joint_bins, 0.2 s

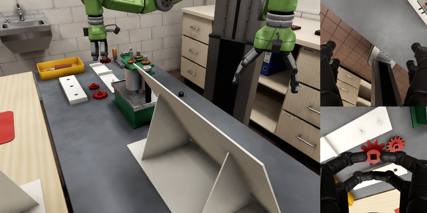R joints 15 -7 69 42 134 129 72, 519 -315 985, 1 -1 -100, 69 73 0, 17, tips 19 -16 131, 18 17 131, -18 5 129, -18 -6 129. L joints 20 -20 81 54 112 157 -160, 455 336 1059, 0 0 -100, 32 -95 0, 126, tips 18 74 147, 18 -74 147, -18 -74 147, -18 74 147. Torso joints 830. Base. Camera 1094 508 1345, -65 -56 -52, -65 76 -1

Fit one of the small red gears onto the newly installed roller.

112 117 144 140 105 159 176 5 128 128 128 128 128 128 128 128 128 128 128 128 128 128 128 128 128 128 128 255 128 128 128 128 128 128 128 128 128 128 128 128 128 128 128 128
